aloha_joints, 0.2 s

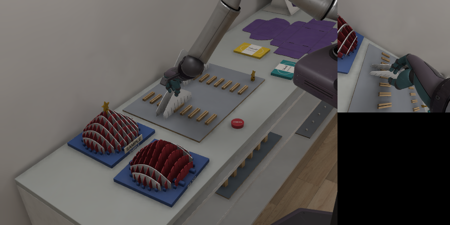R joints -43 66 9 84 82 -44 -54, 534 380 149, 20 -12 -97, 98 5 19, 17, tips 15 31 124, 24 63 126, 6 63 125, -10 40 66, -22 39 59. Torso joints 868. Base. Camera -657 1034 997, 73 -38 -57, -51 -86 -7
[-0.758, 1.145, 0.164, 1.459, 1.425, -0.767, -0.948, 0.17, 0.015, 0.031, 0.124, 0.024, 0.063, 0.126, 0.006, 0.063, 0.125, -0.010, 0.040, 0.066, -0.022, 0.039, 0.059, 0.868, 0.000, 0.000, 0.000]

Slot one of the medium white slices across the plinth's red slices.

[-0.692, 1.153, 0.105, 1.471, 1.208, -0.605, -0.954, 0.18, 0.015, 0.031, 0.124, 0.024, 0.063, 0.126, 0.006, 0.063, 0.125, -0.010, 0.040, 0.066, -0.021, 0.039, 0.059, 0.868, 0.000, 0.000, 0.000]
